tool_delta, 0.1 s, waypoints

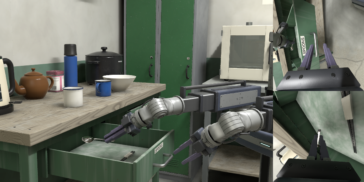R -110 374 1180, -80 56 22, 26 65 -72, 7. L 159 392 1039, -54 64 55, 62 74 -26, 34. Camera 1122, 0 15 99, 100 -1 0

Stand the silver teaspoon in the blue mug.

R502489490506499489493 L499500500
